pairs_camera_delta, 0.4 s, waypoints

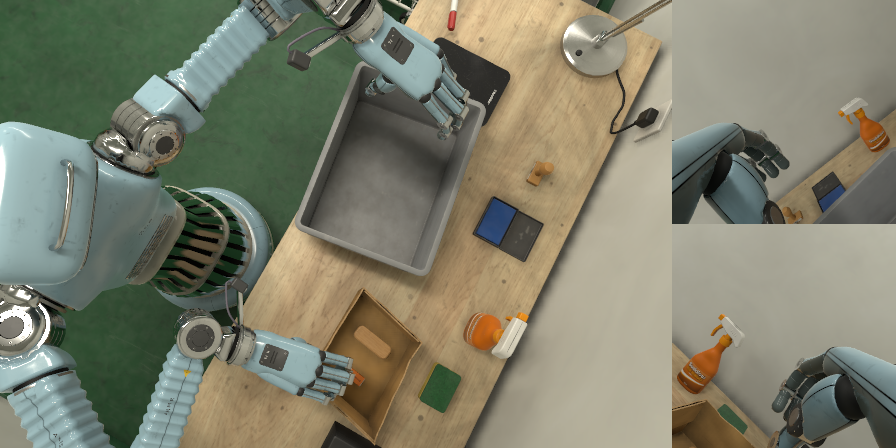R -21 246 818, 24 25 94, 91 29 -31, 51, tips 16 53 128, 25 120 127, 6 121 127, -11 121 122, -27 123 106. L 115 -181 703, -1 14 99, -87 -48 6, 108, tips 16 -23 126, 25 -155 127, 7 -155 127, -11 -156 122, -28 -156 103. Camera 1877, 1 -13 -99

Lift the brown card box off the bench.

R: position x=+13 y=-8 z=+89 rotation rx=-2.3 ry=+4.6 rz=-4.1 grip=-14 thumb thumb_x=+0 thumb_y=+9 thumb_z=+0 index index_x=+0 index_y=-4 index_z=+0 middle middle_x=+0 middle_y=-3 middle_z=+0 ring ring_x=+0 ring_y=-3 ring_z=+0 little little_x=+0 little_y=-2 little_z=+0 | L: position x=+2 y=-41 z=-4 rotation rx=+0.4 ry=+0.0 rz=-0.2
